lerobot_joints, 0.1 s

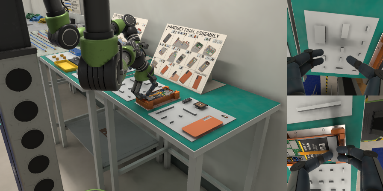R joints -45 -10 99 -33 -60 -124, 385 4 34, 5 3 -100, -100 2 -5, 8, tips 0 -13 129, 12 11 130, -12 12 130. L joints 8 4 93 40 -100 88, 483 210 78, 0 0 -100, 0 -100 0, 52, tips 0 35 133, 12 -34 134, -12 -34 134. Torso joints 735. Base. Camera -229 -817 527, 54 73 -43, 80 -60 -2
{"right_j1.pos": -44.6, "right_j2.pos": -10.1, "right_j3.pos": 99.2, "right_j4.pos": -33.1, "right_j5.pos": -60.0, "right_j6.pos": -124.2, "right_grip.pos": 6, "right_thumb_x.pos": 0.0, "right_thumb_y.pos": -13.2, "right_thumb_z.pos": 129.1, "right_index_x.pos": 11.5, "right_index_y.pos": 11.4, "right_index_z.pos": 130.4, "right_middle_x.pos": -11.5, "right_middle_y.pos": 11.8, "right_middle_z.pos": 130.4, "left_j1.pos": 8.4, "left_j2.pos": 3.6, "left_j3.pos": 92.8, "left_j4.pos": 40.1, "left_j5.pos": -100.2, "left_j6.pos": 87.5, "left_grip.pos": 42, "left_thumb_x.pos": 0.0, "left_thumb_y.pos": 35.3, "left_thumb_z.pos": 132.6, "left_index_x.pos": 11.5, "left_index_y.pos": -34.3, "left_index_z.pos": 133.7, "left_middle_x.pos": -11.5, "left_middle_y.pos": -34.3, "left_middle_z.pos": 133.7, "t1.pos": 734.8, "forward.pos": 0.0, "left.pos": 0.0, "turn_left.pos": 0.0}

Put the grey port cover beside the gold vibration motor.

{"right_j1.pos": -44.5, "right_j2.pos": -10.1, "right_j3.pos": 98.9, "right_j4.pos": -33.1, "right_j5.pos": -59.6, "right_j6.pos": -124.2, "right_grip.pos": 4, "right_thumb_x.pos": 0.0, "right_thumb_y.pos": -11.6, "right_thumb_z.pos": 128.6, "right_index_x.pos": 11.5, "right_index_y.pos": 10.4, "right_index_z.pos": 130.4, "right_middle_x.pos": -11.5, "right_middle_y.pos": 10.7, "right_middle_z.pos": 129.5, "left_j1.pos": 8.4, "left_j2.pos": 3.7, "left_j3.pos": 92.7, "left_j4.pos": 40.1, "left_j5.pos": -100.2, "left_j6.pos": 87.6, "left_grip.pos": 42, "left_thumb_x.pos": 0.0, "left_thumb_y.pos": 35.3, "left_thumb_z.pos": 132.1, "left_index_x.pos": 11.5, "left_index_y.pos": -34.1, "left_index_z.pos": 133.3, "left_middle_x.pos": -11.5, "left_middle_y.pos": -34.1, "left_middle_z.pos": 133.3, "t1.pos": 734.5, "forward.pos": 0.0, "left.pos": 0.0, "turn_left.pos": 0.0}
